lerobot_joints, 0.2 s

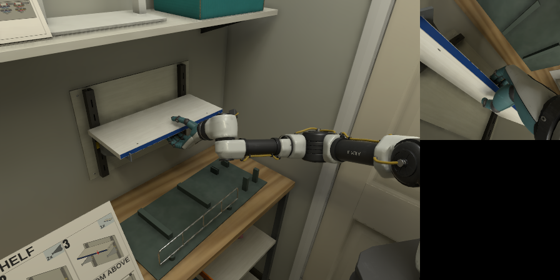R joints 5 63 97 11 -65 -121, 482 -675 340, 69 -71 13, 4 -14 -99, 35, tips 15 22 124, 21 71 125, 4 72 125, -12 72 122, -27 74 109. Torso joints 455. Base. Camera 559 200 830, -19 -83 -53, -98 20 4
{"j1.pos": 4.8, "j2.pos": 63.2, "j3.pos": 97.5, "j4.pos": 11.5, "j5.pos": -64.9, "j6.pos": -120.6, "grip.pos": 36, "thumb_x.pos": 15.1, "thumb_y.pos": 21.7, "thumb_z.pos": 124.1, "index_x.pos": 21.4, "index_y.pos": 70.9, "index_z.pos": 124.8, "middle_x.pos": 4.2, "middle_y.pos": 71.8, "middle_z.pos": 125.2, "ring_x.pos": -12.4, "ring_y.pos": 71.7, "ring_z.pos": 122.0, "little_x.pos": -27.1, "little_y.pos": 74.1, "little_z.pos": 109.4, "t1.pos": 455.0, "forward.pos": 0.0, "left.pos": 0.0, "turn_left.pos": 0.0}

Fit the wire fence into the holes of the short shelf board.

{"j1.pos": 3.3, "j2.pos": 61.1, "j3.pos": 102.9, "j4.pos": 8.5, "j5.pos": -69.4, "j6.pos": -118.8, "grip.pos": 36, "thumb_x.pos": 15.3, "thumb_y.pos": 21.8, "thumb_z.pos": 124.1, "index_x.pos": 21.4, "index_y.pos": 70.8, "index_z.pos": 124.8, "middle_x.pos": 4.3, "middle_y.pos": 71.7, "middle_z.pos": 125.2, "ring_x.pos": -12.4, "ring_y.pos": 71.6, "ring_z.pos": 122.0, "little_x.pos": -27.2, "little_y.pos": 74.3, "little_z.pos": 109.4, "t1.pos": 455.0, "forward.pos": -0.1, "left.pos": -0.1, "turn_left.pos": 0.0}
